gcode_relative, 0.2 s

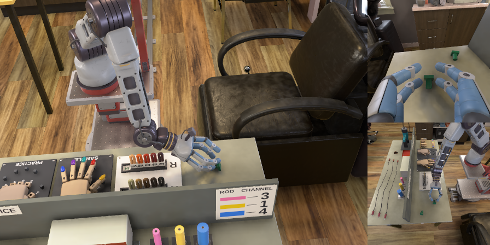R 732 422 47, 10 87 -49, 99 -12 -1, 27, tips 18 -22 146, 18 21 147, -18 22 147, -18 -22 146. Camera 1620 322 1077, -72 1 -69, 6 100 -5

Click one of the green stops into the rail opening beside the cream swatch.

G91 G1 X0.5 Y2.4 Z-13.8
